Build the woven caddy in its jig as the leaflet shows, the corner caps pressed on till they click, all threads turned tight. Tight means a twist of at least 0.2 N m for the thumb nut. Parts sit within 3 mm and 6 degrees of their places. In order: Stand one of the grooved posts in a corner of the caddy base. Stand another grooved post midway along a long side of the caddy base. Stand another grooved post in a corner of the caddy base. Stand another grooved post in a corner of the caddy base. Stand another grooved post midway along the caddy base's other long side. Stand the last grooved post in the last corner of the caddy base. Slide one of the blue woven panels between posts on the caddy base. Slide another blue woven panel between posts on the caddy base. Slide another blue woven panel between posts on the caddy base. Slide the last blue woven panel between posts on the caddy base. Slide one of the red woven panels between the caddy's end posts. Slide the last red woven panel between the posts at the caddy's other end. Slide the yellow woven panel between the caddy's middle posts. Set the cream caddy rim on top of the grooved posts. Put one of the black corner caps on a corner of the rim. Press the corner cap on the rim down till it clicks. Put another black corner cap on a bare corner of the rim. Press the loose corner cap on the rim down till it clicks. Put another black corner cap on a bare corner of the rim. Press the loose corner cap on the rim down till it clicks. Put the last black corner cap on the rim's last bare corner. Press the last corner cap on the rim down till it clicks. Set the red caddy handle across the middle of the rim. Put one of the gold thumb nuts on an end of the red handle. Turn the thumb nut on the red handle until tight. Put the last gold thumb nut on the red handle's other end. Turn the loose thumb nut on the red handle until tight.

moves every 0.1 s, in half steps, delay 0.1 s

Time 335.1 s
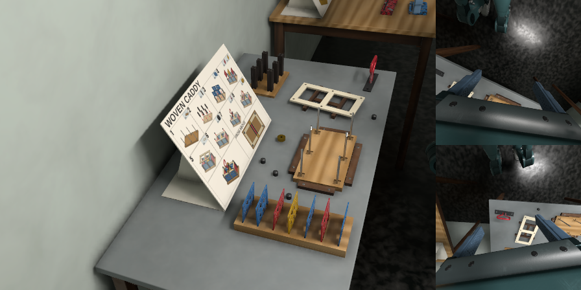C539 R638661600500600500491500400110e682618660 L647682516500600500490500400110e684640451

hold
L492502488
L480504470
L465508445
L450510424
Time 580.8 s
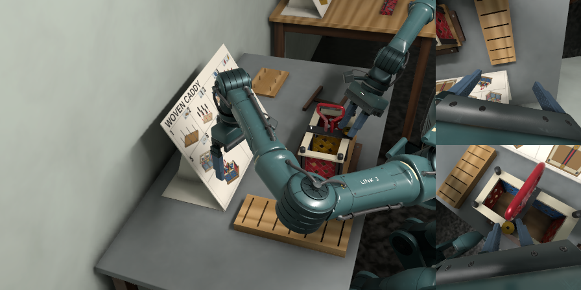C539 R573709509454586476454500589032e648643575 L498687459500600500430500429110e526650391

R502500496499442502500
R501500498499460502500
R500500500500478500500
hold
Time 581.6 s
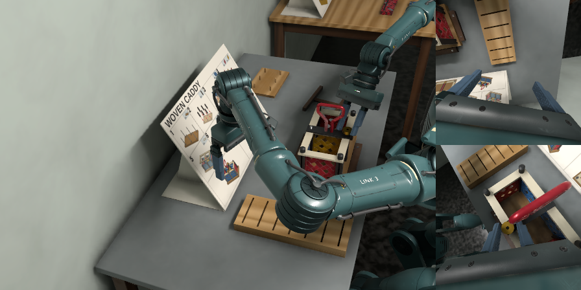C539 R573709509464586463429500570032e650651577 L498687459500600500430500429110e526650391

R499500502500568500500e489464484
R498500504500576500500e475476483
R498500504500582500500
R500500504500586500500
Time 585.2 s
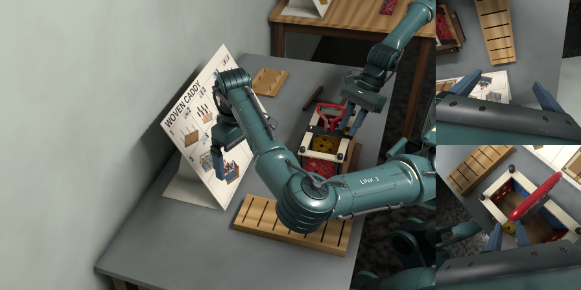C539 R573709509456585472445500584025e650646576 L498687459500600500430500429110e526650391

R498500504500582500500
R500500504500586500497
R500500504498594499500
R502500505498602499500e419472436
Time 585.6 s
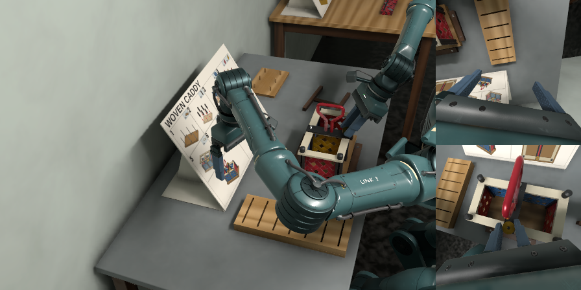C539 R573709510448585506510499600025e638638568 L498687459500600500430500429110e526650391

R502500505498608499500
R505500504500610500500
R505500504500610500500e427490422
R506500502498608499500
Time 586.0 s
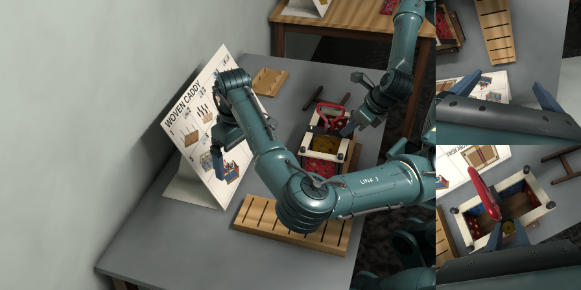C539 R573709511467585540576499565025e622635552 L498687459500600500430500429110e526650391

R504498502498602499500
R504498500500592500500
R504498500500570500500
R503498499499548502500
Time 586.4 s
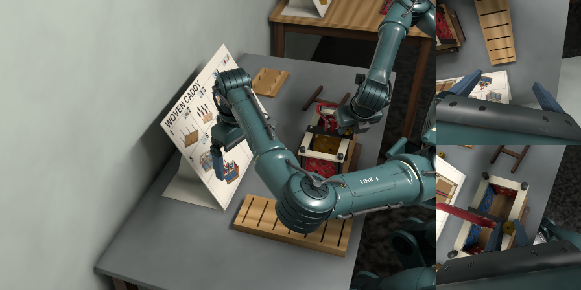C539 R574709511496585552600499510025e614636544 L498687459500600500430500429110e526650391

R501498498499524502500
hold
hold
R500498500500500500500
hold
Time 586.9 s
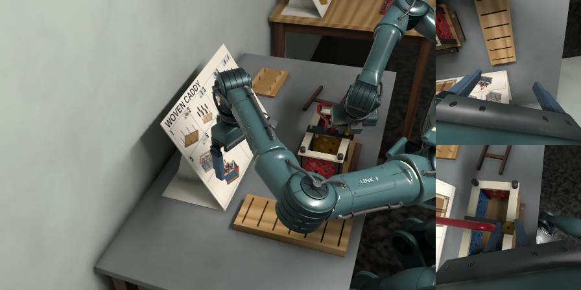C539 R575709511503586552600499494025e612637541 L498687459500600500430500429110e526650391

R500498500500492500500
R498498499500478500500
R497500501500454500508
R496500500500430500500
R496500500500410500500
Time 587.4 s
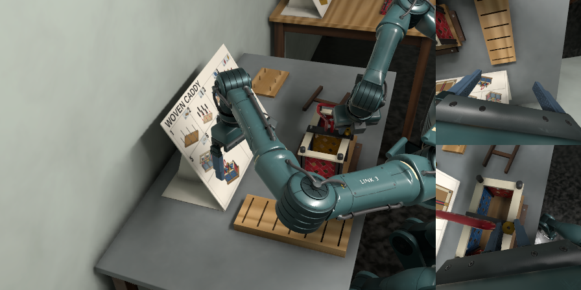C539 R574709511492586551599499517032e615636545 L498687459500600500430500429110e526650391

R496500498500398500500e550488555
R497500497500394500500
R495500496500392500500
R495502496500392500500e579518578
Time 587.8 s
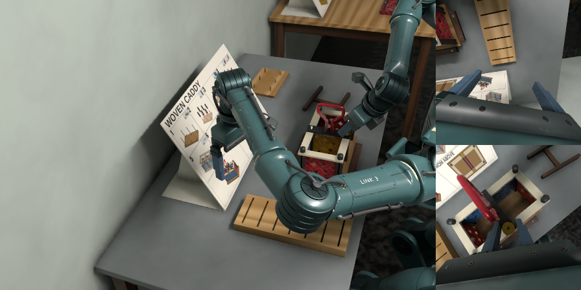C539 R573709510460586533563499578033e627635558 L498687459500600500430500429110e526650391

R497502497500392500500
R501500494500398500500e584520563
R501500494500406500500e572512545
R500498496499414502500
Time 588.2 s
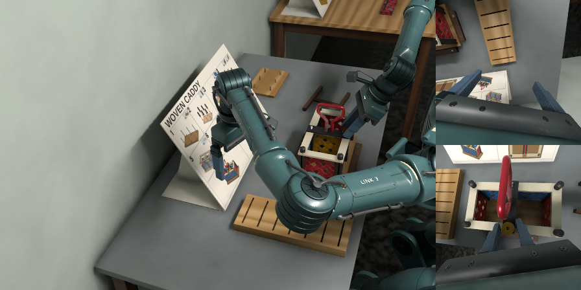C539 R573709510449586501502500600033e640639569 L498687459500600500430500429110e526650391

R500500496499418502500
R501500498500420500500
R502500496502430501500
R502500496501444503500
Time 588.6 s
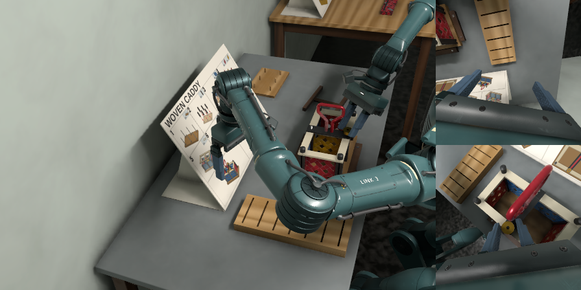C539 R573709509457586472446500584033e649644575 L498687459500600500430500429110e526650391

R501500498499472502500
R500500500500506500500
R499500502501538498489
R497500501503560499500
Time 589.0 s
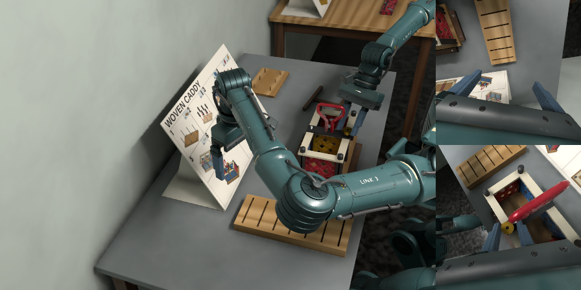C539 R573709509462585465432500573033e650647576 L498687459500600500430500429110e526650391

R498500504500572500500e482466481
R498500504500580500500
R498500504500584500500
R500500504500590500500
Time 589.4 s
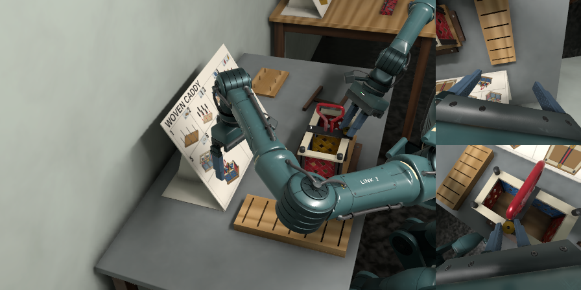C539 R573709509449586489477499597025e643640571 L498687459500600500430500429110e526650391

R500500504498598499500
R502500505498606499500
R502500505498610499500e416478422
R503500503500610500500
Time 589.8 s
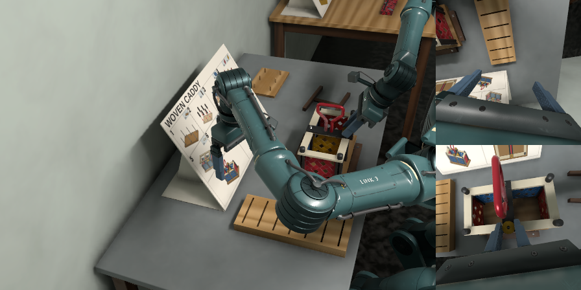C539 R573709510452586520537499593025e631637562 L498687459500600500430500429110e526650391

R505498504500610500500
R506498502500606500500
R506498501499598502500
R504498500499582502500
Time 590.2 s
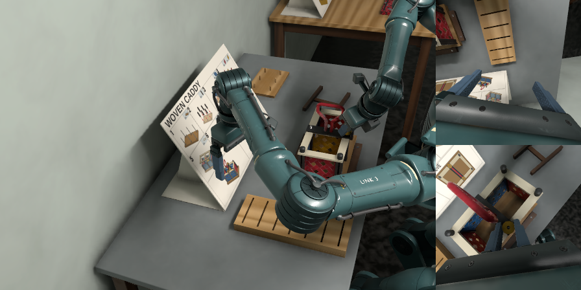C539 R574709511480585548592499540025e617636547 L497687459500600500430500429110e526650391

R503498499500560500500
hold
R500498500500492500500
R498500499499458502508
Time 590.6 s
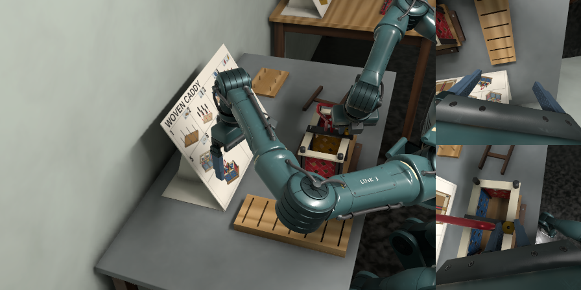C539 R574709511502585552600499497024e612638542 L498687459500600500430500429110e526650391

R496500500499430502500
R496500500500410500500
R496500498500398500500e550488555
R495500496500394500500
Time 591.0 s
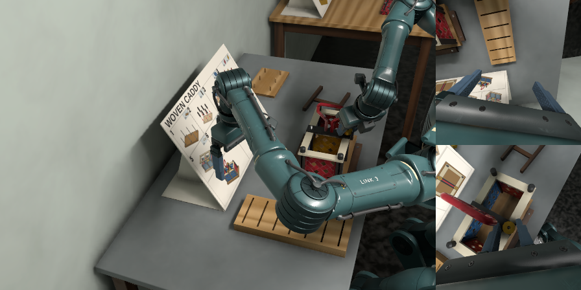C539 R574709511475585546588499548032e620635551 L498687459500600500430500429110e526650391

R497500497500392500500
R497502497500392500500e581516579
R497502497500392500500
R498500495500396500500e586520564
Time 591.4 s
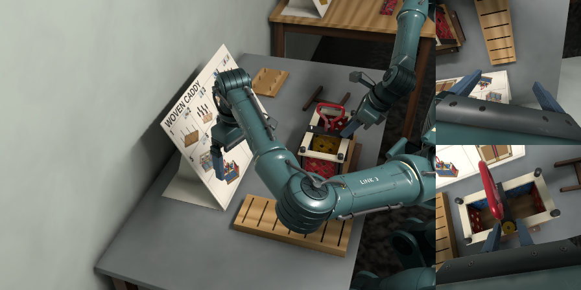C539 R573709510452586520538500592032e631637562 L498687459500600500430500429110e526650391

R500500496500406500500e572512545
R501498494499414502500
R501500494499418502500
R500500496500420500500
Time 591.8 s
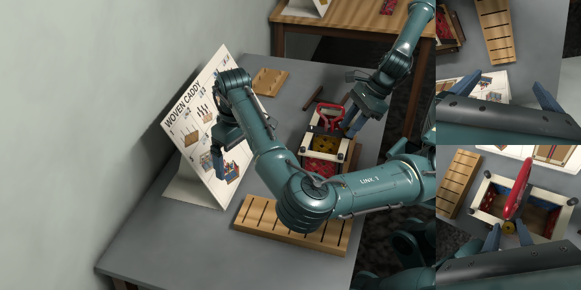C539 R573709509450586485471500596032e646640573 L498687459500600500430500429110e526650391

R501500498502430501500
R501500498501444503500
R503500499499464502500
R501500498500484500500
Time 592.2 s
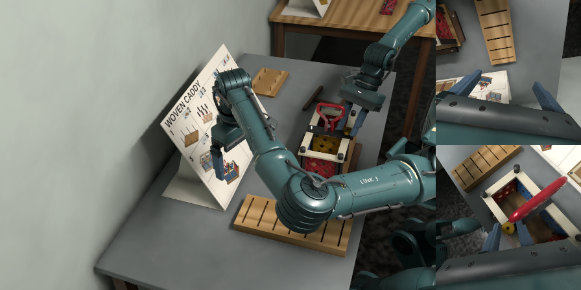C539 R573709509464585462427500569032e650650577 L498687459500600500430500429110e526650391

hold
hold
hold
R499500502500514500500
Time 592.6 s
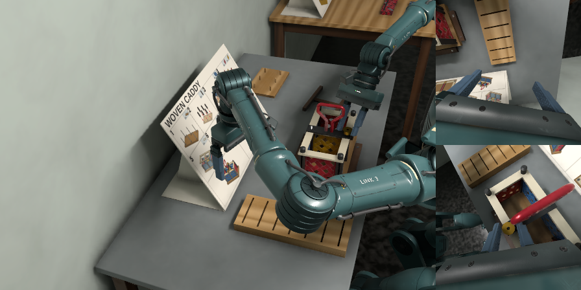C539 R573709508465585461425500566032e650650577 L498687459500600500430500429110e526650391

R499500502500532500490
R498500504500552500500
R498500504501568498500e487464484
R498500506501576498500
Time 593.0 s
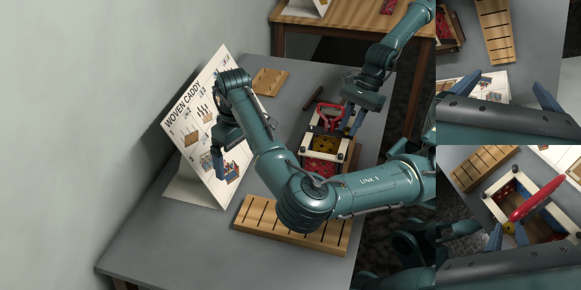C539 R573709509458585469440500580024e650646576 L498687459500600500430500429110e526650391

R498500506500582500500
R500500504500586500500
R500500504498594499500
R502500505498604499500
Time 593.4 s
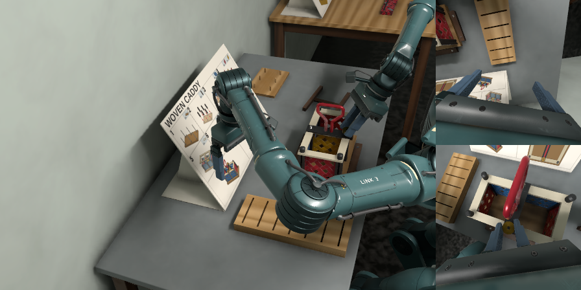C539 R573709510448585501500499600024e638638568 L498687459500600500430500429110e526650391

R502500505498608499500
R502500505500610500500e420482424
R503500503499610502500
R505500504499608502500
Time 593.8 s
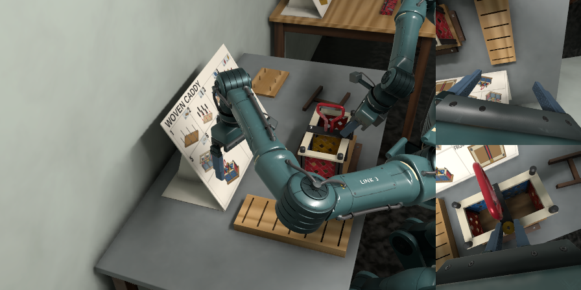C539 R573709511463585537570499572024e622635552 L498687459500600500430500429110e526650391

R506500502497602501500
R504498500498592499500
R503498499500572500500
R503498499500546500500
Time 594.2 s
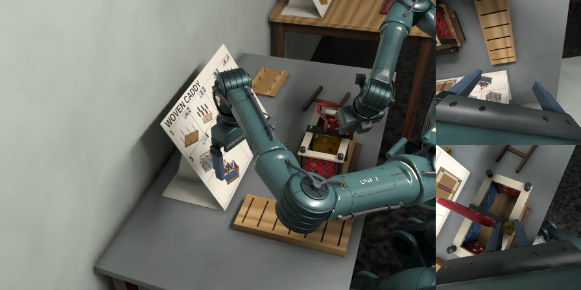C539 R574709511495585552599499510024e613638543 L498687459500600500430500429110e526650391

R500500500499508502500
R498500499499476502509
R496500500500442500500
R496500500500420500500e533482534
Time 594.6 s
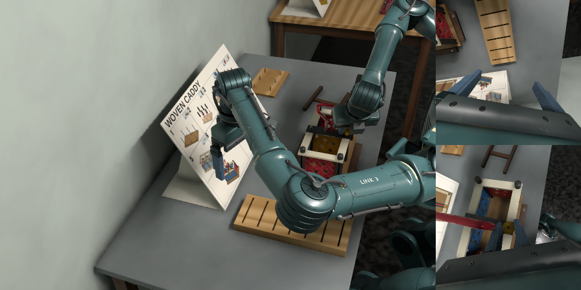C539 R574709511497585552600500505027e613638543 L498687459500600500430500429110e526650391

R496500500500402500500
R496500498500396500500
R495500496500392500500
R497502497500392500500e576512577
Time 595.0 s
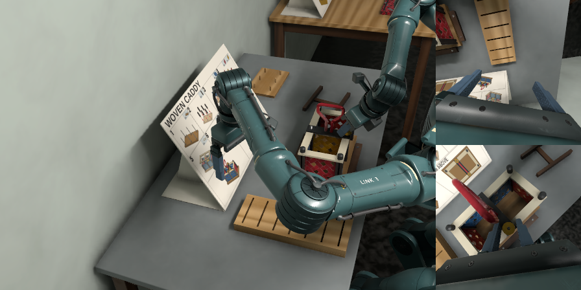C539 R573709511463585537570500571033e625636557 L498687459500600500430500429110e526651391

R497502497500392500500
R498500495500394500500e587526571
R500500496500402500500e580516552
R501500494500410500500
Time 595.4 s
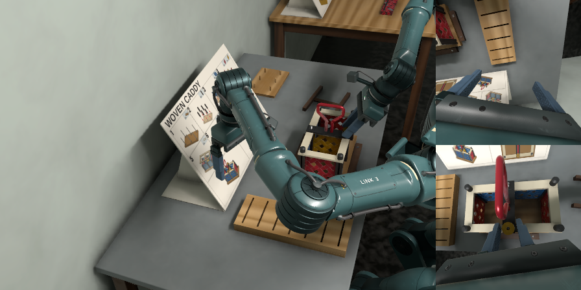C539 R573709510449586506510500599033e638639568 L498687459500600500430500429110e526651391

R500498496499416502500e549518528
R500500496499420502500
R502500496499424502500e518548523
R502500496500436500500
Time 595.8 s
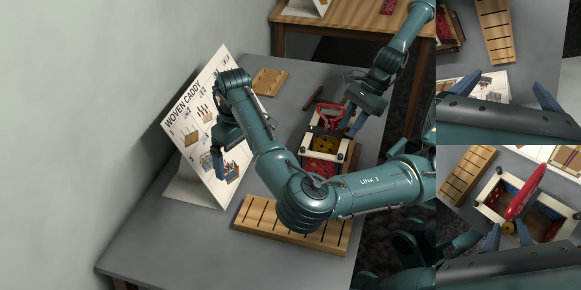C539 R573709509456585472446500584033e650646576 L498687459500600500430500429110e526650391

R501500498502456501500
R500500500502488501500
R500500500500522500490
R499500502500550500500
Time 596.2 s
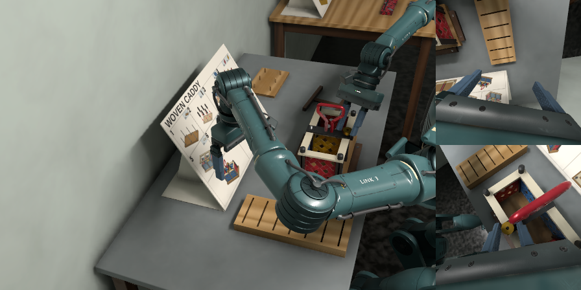C539 R573709509463585463429500571033e650649577 L498687459500600500430500429110e526650391

R499500502500568500500e488458482
R498500506501578498500e475468478
R498500504501582498500
R500500504500584500500
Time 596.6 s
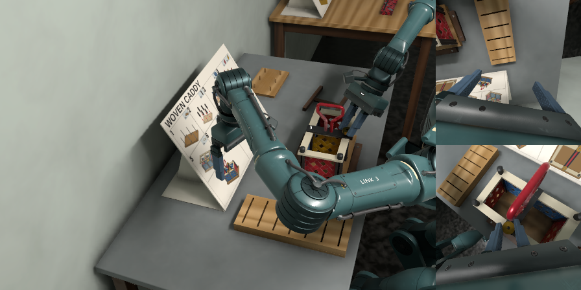C539 R573709509451586485470500595024e645642572 L498687459500600500430500429110e526651391

R500500504500594500500
R502500505498604499500
R502500505498608499500e415474426
R502500505497608501500
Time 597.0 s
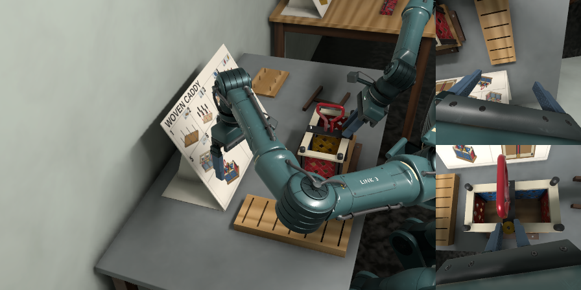C539 R573709510452585520537499593024e629636560 L498687459500600500430500429110e526650391

R505500504499610502500
R506500502500608500500
R506500502500602500500
R504498500498592499500e463506454
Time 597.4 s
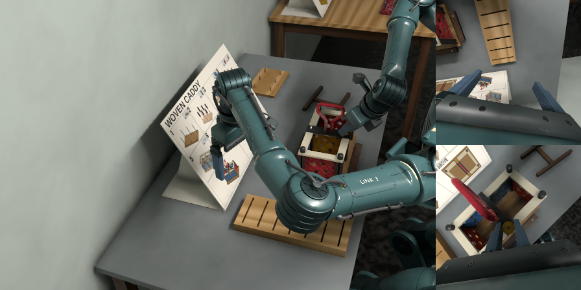C539 R574709511475585546587499549024e618636549 L498687459500600500430500429110e526650391

R503498499499572502500
R503498499499548502500
R500500500499524502500
R500498500500508500500
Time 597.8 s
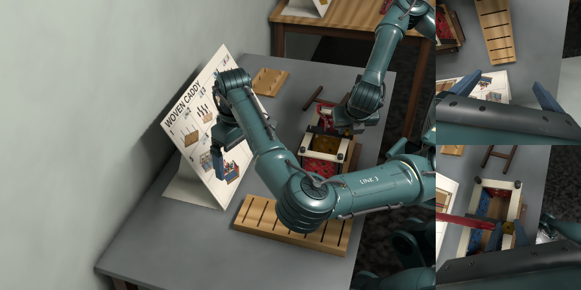C539 R574709511501585552600500498024e613637542 L498687459500600500430500429110e526650391

hold
hold
hold
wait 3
R498498499500486500500
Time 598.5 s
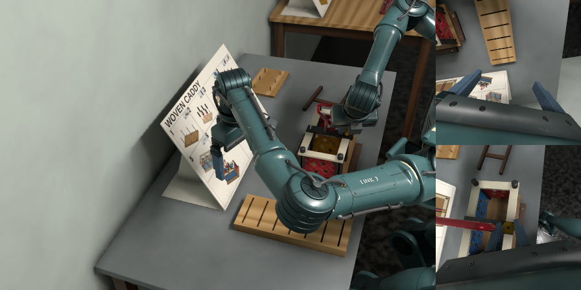C539 R574709511503585552600500495024e612638542 L498687459500600500430500429110e526650391

R497498501500466500509
R496498500500440500500
R496500498500420500500
R496500498500404500500
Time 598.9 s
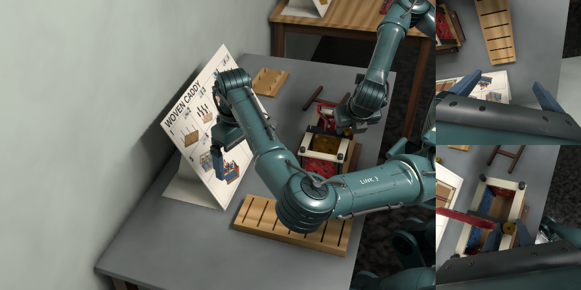C539 R574709511491585551599500517033e614636544 L498687459500600500430500429110e526650391

R496500498500396500500
R494502498500392500500
R495502496500392500500e578512577
R498502495500392500500
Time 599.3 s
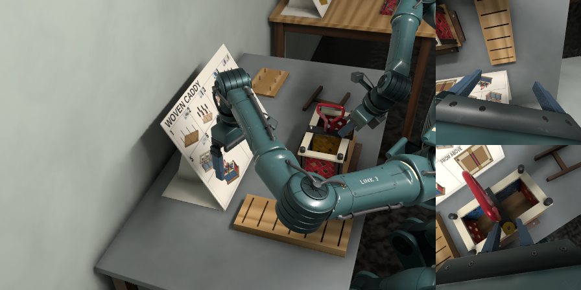C539 R573709511460585533562500578033e625636557 L498687459500600500430500429110e526650391

R500500496500394500500e589524571
R500500496500402500500e578514551
R500500496500410500500
R498498495499416502500e547520527
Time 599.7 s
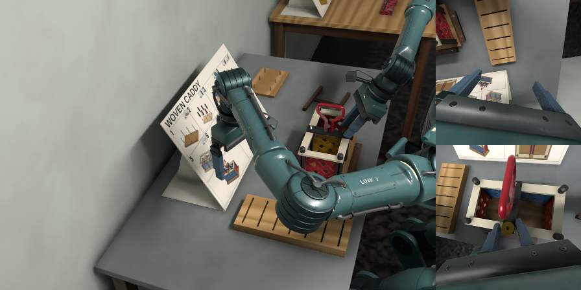C539 R573709510449586497493500600033e642640570 L498687459500600500430500429110e526650391

R500500496499420502500
R502500496501424503500e520548524
R502500496502436501500
R503500499500456500500
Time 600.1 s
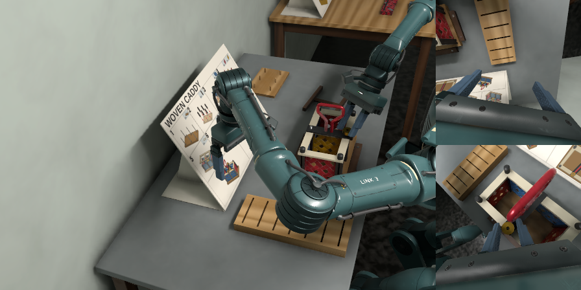C539 R573709509460585467436500577033e650649577 L498687459500600500430500429110e526650391

R501500498500490500500
R500500500500522500490
R497500501502550501500
R498500504500566500500
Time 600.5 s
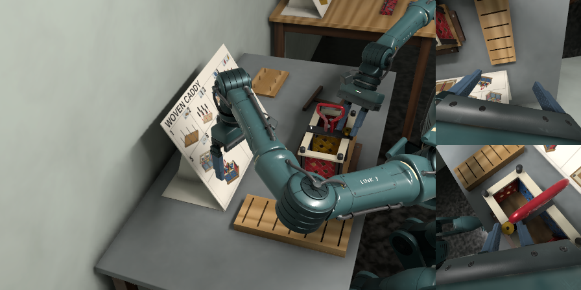C539 R573709509460585466435500576026e650647576 L498687459500600500430500429110e526650391

R498500506500576500500e476466479
R500500504501582498500
R500500504501586498500
R500500504498594499500
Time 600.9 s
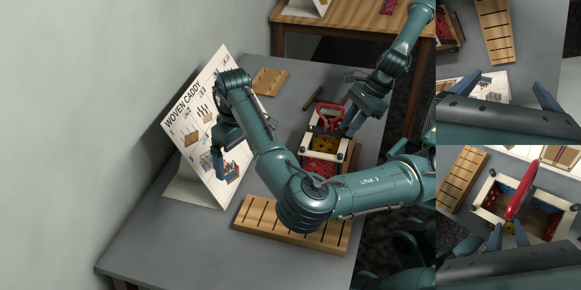C539 R573709509449585489477499597024e645642573 L498687459500600500430500429110e526650391

R502500505497604501500
R502500505498608499500e416476428
R503500503498610499500
R503500503500610500500
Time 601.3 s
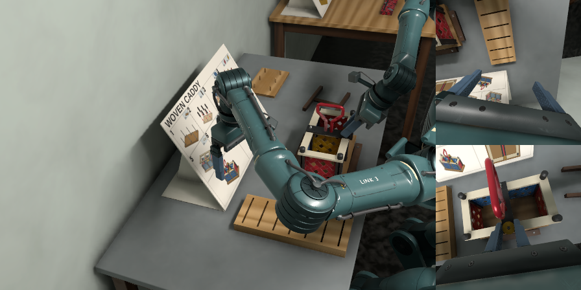C539 R573709510454585524546499589024e629637561 L498687459500600500430500429110e526650391

R504500502499608502500
R504500502499602502500
R504498500497592501500e463506454
R504498500498572499500
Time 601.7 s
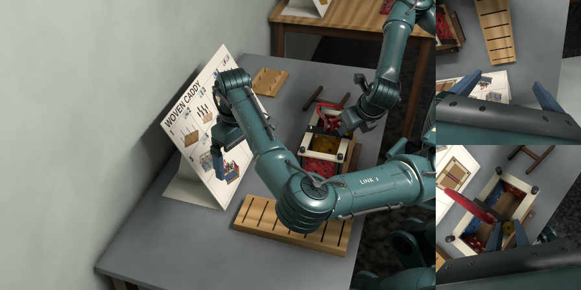C539 R574709511487585551597500525024e614637544 L498687459500600500430500429110e526650391

R503498499500546500500
R501500498500510500500
R498500499499476502509
R496500500497442501500
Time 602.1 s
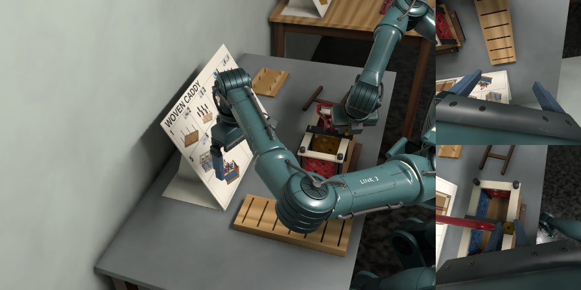C539 R574709511500585553600499501024e613637543 L498687459500600500430500429110e526650391

R496500500500420500500
R496500498500404500500
R496502498500396500500
R496502498500392500500
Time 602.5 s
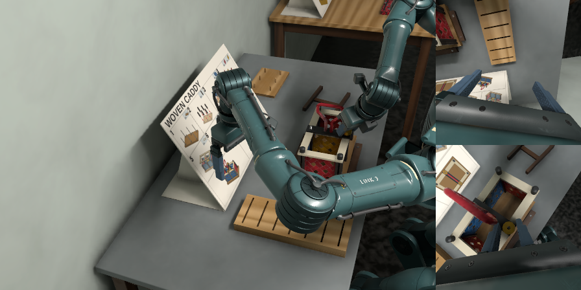C539 R573709511475585546587500549033e618636549 L498687459500600500430500429110e526650391

R497502497500392500500e578512577
R498500495500392500500
R498500495500394500500e588524569
R498500495500400500500e580514552
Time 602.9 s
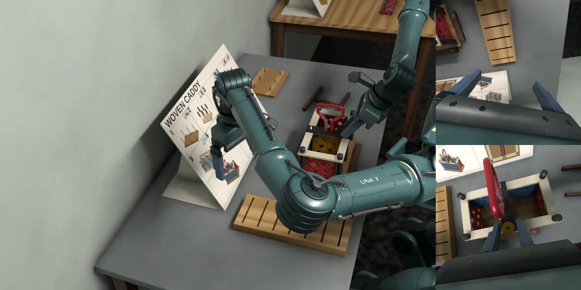C539 R573709510450585515529500596033e634638565 L498687459500600500430500429110e526650391

R500500496500410500500
R500498496499416502500
R502500496500420500500
R500498496502424501500
